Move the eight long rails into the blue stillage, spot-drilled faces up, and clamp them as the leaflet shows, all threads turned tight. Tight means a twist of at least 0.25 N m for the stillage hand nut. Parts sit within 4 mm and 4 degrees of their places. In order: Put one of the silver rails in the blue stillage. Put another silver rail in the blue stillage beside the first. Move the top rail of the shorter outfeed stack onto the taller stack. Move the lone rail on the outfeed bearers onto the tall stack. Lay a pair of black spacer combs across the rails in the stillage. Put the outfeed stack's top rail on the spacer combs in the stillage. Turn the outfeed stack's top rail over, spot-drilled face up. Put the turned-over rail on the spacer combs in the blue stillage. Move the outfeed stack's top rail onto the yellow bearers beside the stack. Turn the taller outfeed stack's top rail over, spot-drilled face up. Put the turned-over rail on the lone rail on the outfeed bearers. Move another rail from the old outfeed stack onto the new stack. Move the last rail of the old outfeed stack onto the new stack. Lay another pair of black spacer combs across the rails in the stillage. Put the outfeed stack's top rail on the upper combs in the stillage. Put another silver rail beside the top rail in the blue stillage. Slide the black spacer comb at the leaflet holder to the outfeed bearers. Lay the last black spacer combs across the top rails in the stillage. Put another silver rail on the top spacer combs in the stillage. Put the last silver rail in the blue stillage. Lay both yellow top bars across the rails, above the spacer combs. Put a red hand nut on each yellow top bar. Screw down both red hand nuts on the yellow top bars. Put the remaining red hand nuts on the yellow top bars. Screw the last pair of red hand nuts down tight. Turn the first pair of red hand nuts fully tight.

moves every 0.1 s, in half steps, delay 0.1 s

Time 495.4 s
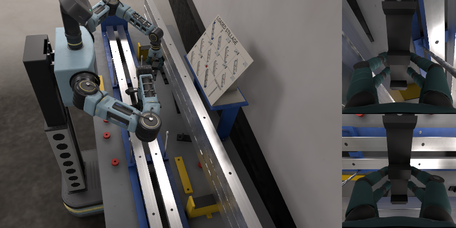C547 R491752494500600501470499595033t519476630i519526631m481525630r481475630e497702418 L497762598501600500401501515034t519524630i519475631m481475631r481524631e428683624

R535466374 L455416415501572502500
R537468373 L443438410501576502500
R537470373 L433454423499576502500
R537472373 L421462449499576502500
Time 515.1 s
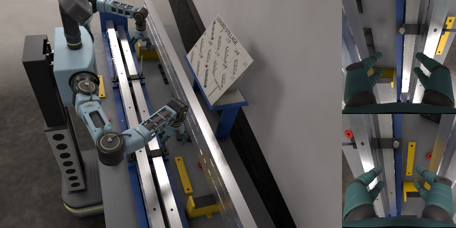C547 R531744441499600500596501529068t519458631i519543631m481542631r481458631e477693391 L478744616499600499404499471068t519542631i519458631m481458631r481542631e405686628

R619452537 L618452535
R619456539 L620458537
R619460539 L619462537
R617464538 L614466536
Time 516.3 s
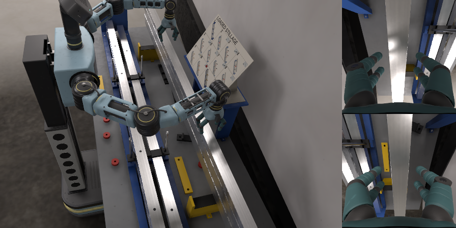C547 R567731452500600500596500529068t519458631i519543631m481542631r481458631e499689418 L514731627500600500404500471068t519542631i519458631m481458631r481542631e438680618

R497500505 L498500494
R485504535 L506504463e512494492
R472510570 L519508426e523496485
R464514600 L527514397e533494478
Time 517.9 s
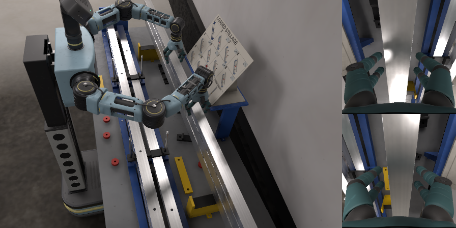C547 R555743489500600500596500529068t519458631i519543631m481542631r481458631e503694432 L525744589500600500404500471068t519542631i519458631m481458631r481542631e451683609

hold
hold
Rt500506500i500496500m500495500r500505500 Lt500496500i500505500m500505500r500495500
hold
Rt500506500i500496500m500495500r500505500 Lt500496500i500505500m500505500r500495500
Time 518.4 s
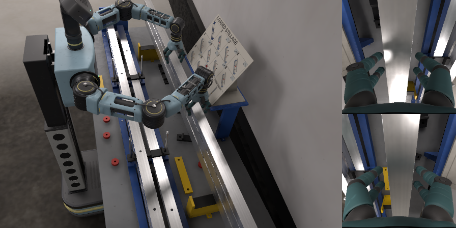C547 R555743489500600500596500529062t519462631i519540631m481539631r481461631e503694432 L525744589500600500404500471062t519539631i519461631m481461631r481539631e450683609

Rt500505500i500495500m500495500r500505500 Lt500495500i500505500m500505500r500495500
Rt500505500i500495500m500495500r500505500 Li500505500m500505500r500495500
Rt500505500i500495500m500495500r500505500 Lt500495500i500505500m500505500r500495500
Rt500505500i500495500m500499500r500505500 Lt500495500i500505500m500501500r500495500
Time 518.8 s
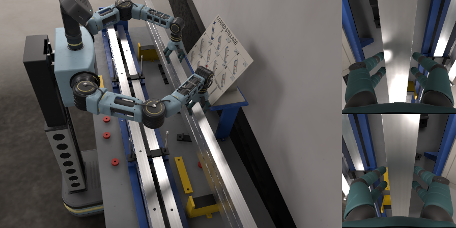C547 R555743489500600500596500529051t519468631i519535631m481535631r481466631e503694432 L525744589500600500404500471053t519534631i519465631m481465631r481534631e451683609

Rt500505500i500495500m500501500r500505500 Lt500495500i500499500r500495500
Rt500505500i500500499m500501500r500505500 Lt500494500i500499500m500499500r500495500
Rt500499500r500505500 Lt500494500r500495500
Rr500505500 Lt500499500r500494500
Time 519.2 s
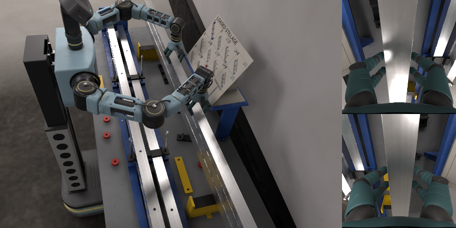C547 R555743489500600500596500529048t519471631i519536631m481536631r481471631e503694432 L525744589500600500404500471048t519528632i519464631m481464631r481529631e450683609

Rt500504499i500493499m500493499r500506499 Lt500498500i500501500m500502500r500499500
Rt500515497i500477496m500477496r500521494 Lt500489497i500517497m500517497r500485496
Rt500524492i500464489m500464489r500534486 Lt500479493i500532491m500532491r500471489
Rt500526490i500460485m500460485r500538482 Lt500473489i500541485m500540485r500462482
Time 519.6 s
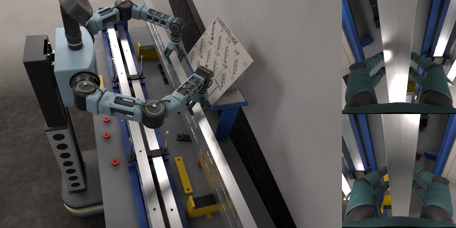C547 R555743489500600500596500529043t519474630i519533631m481533631r481474631e503694432 L525744589500600500404500471044t519526631i519467631m481466631r481526631e450683609

Rm500461485
Rt500524491
hold
R498494499502500493500 L498492501502500493500
R498484501507500479500 L498482501507500479500
R502478499511500464500 L502476501511500464500
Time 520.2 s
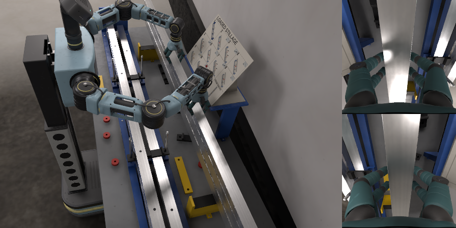C547 R555743489504600501596496529043t519474630i519533631m481533631r481474631e503694431 L525744589503600501404503471043t519526631i519467631m481466631r481526631e449682610

R506476500514500454500 L505476503514500453500e454482536
R508478500517500449500 L507476502516500448500
R507480502518500447500 L507478502516500448500
R504488499518500445500 L502486501516500446500
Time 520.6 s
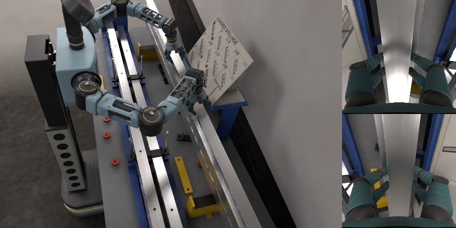C547 R558742490530595509591469528043t519474630i519533631m481533631r481474631e499695420 L528742590530595510409531473043t519526631i519467631m481467631r481526631e441680616

R495496497516500446500 L494496500516500446500
R486502494516500448500 L484502496516500446500
R479502491516500448500e465516443 L477500494516500448500
R476504490516500452500e467514451 L475502493516500452500
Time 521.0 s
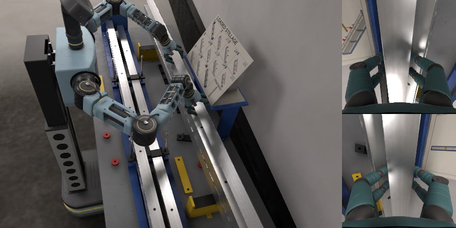C547 R558742490557581517577441524043t519474630i519533631m481533631r481474631e494698411 L528742590556581518423559477043t519526631i519467631m481467631r481526631e433683621

R479506491515500456500 L477506494513500457500
R484506494512500468500 L482506495509502466500
R488504495507500479500 L486504496506502477500
R493504496504500491500
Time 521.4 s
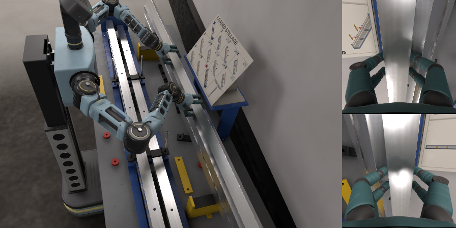C547 R556742489572565522563424519043t519474630i519533631m481533631r481474631e490700405 L526742590572565522437576481043t519526631i519466631m481466631r481526631e428687624

R495502497
hold
R498502499500500500500
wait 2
Rt500518494i500469491m500469491r500529489 Lt500481494i500531491m500531491r500472489
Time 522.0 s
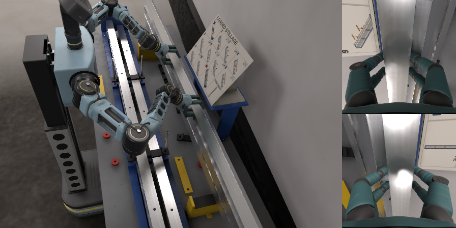C547 R556742489574564522561423519045t519473630i519535631m481535631r481473631e490701405 L525743590574564522439577482045t519526631i519465631m481465631r481526631e427687624

Rt500506498i500489498m500489498r500510497 Lt500493498i500511498m500511498r500490497
Rt500499500i500501500m500501500r500499500 Lt500501500i500499500m500499500r500501500
Rt500497500i500502500m500502500r500497500 Lt500503500i500497500m500497500r500503500
R498500499t500498500r500498500
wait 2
R493498498 L493498498i500501500m500501500
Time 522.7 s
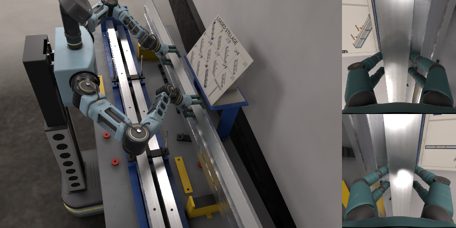C547 R555743489573564522561423519050t519471630i519537631m481537631r481471631e490701405 L525743590573564522438577482051t519529631i519462631m481462631r481529631e427687624

R488498495 L486498496
R484498494 L484498494i500502500m500502500
R481498493i500498500m500498500 L481498493
R482498495 L482498495
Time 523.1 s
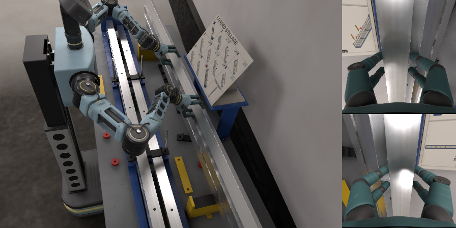C547 R554742489573564522561423519050t519471630i519537631m481537631r481471631e489701404 L523743589573564522438577482051t519529631i519462631m481462631r481529631e426687624

R484498494 L484498494
R484498496m500498500 L484498494i500502500
R482494495499500502500m500499500 L482494495499498502500
R473474491496500514500t500499500i500496500m500497500r500498500 L473474493496498514500i500502500m500502500
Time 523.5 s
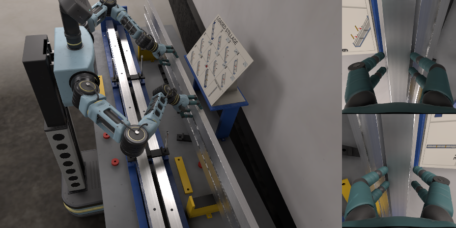C547 R551742488573564522561423519048t519471630i519536631m481536631r481470631e488701403 L521742588573564522438577482050t519530631i519463631m481463631r481530631e425687625

R468450488493500525500t500498501 L466450491493498527500i500503500m500504500
R470428490487500541500t500497501i500497500r500497500 L471428492487500543500t500502500i500504500r500502500e502448493
R480422495483500551500i500499500 L481422493485500550500t500503500i500503500r500503500e517442487
R489440499487500543500 L492440494487502541500
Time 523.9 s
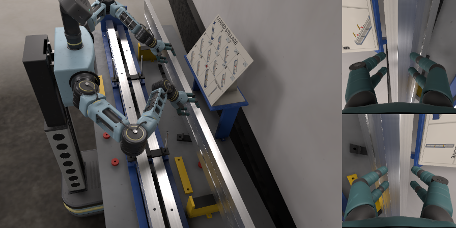C547 R547735486563575519572434522048t519468631i519532631m481533631r481468631e490695404 L516735587562576520427565478048t519530631i519466631m481466631r481530631e424681625

L496464495
R496486501
L497494497499500502500
hold
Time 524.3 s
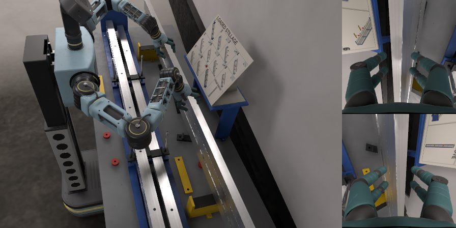C547 R546729486551585515581447524048t519468631i519532631m481533631r481468631e492693406 L515730587551585516419553476049t519532631i519467631m481467631r481532631e426678623

L498498499
R507498502497500511500t500495500i500505500m500505500r500495500 L505498503497500511500t500506501i500495500m500495500r500506501
R518496505490500530500e528484540 L517496508492500529500
R529494508484500546500m500504500 L530494510486498547500m500496500r500504500
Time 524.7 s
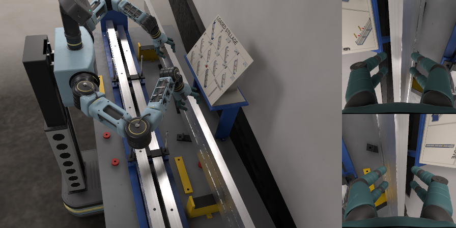C547 R546729486548586515583450525053t519465631i519534631m481535631r481466631e493693409 L516729587548586515417550475054t519535631i519465631m481465631r481535631e428677622

R536492511483500557500 L536492511483498557500
R537492512481500559500 L538492510479500560500
R535492513483500559500 L536492509481500557500
R524492510486500547500 L526492505484500548500
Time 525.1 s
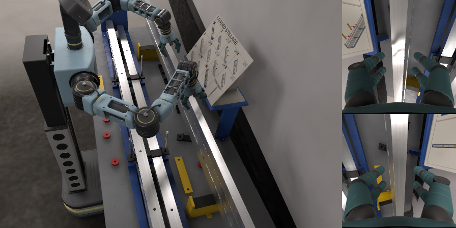C547 R552729488518598505594481528058t519463631i519537631m481537631r481463631e501689424 L521729589518598506406519471059t519538632i519463631m481463631r481537631e442675614

R512494507490500532500 L515494502490500530500
hold
L498496499499500504500
hold
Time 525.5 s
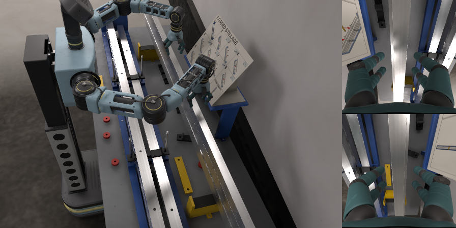C547 R554728489500600500596500529058t519463631i519537631m481537631r481463631e503688433 L524728589500600500404500471059t519538632i519463631m481463631r481537631e449676609

L498498501500500500500
L500500500
hold
R499504498 L498504499
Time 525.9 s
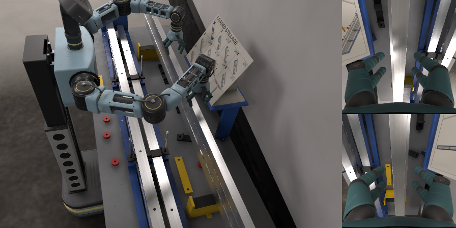C547 R554728489500600500596500529058t519463631i519537631m481537631r481463631e503688433 L524728589500600500404500471059t519538632i519463631m481463631r481537631e449676608

R496528499 L494528500
R495554497 L491554498
R495566497 L493566498e503522503
R496558499 L496560499
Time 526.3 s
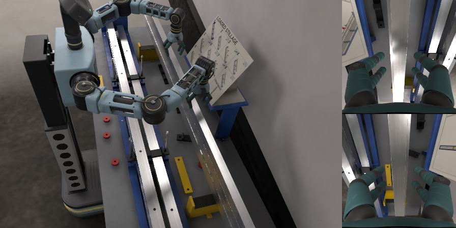C547 R554733488500600500596500529058t519463631i519537631m481537631r481463631e503691432 L523733589500600500404500471059t519538632i519463631m481463631r481537631e449679609

R498538499 L498538499
R496520499 L496520499
hold
hold
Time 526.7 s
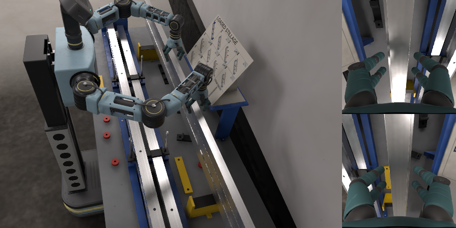C547 R554740489500600500596500529058t519463631i519537631m481537631r481463631e503693431 L523740589500600500404500471059t519538632i519463631m481463631r481537631e449680610

hold
hold
Rt500505500i500495500m500495500r500505500 Lt500496500i500505500m500505500r500495500
hold
R498498499t500505500i500495500m500495500r500505500 Lt500495500i500505500m500505500r500495500
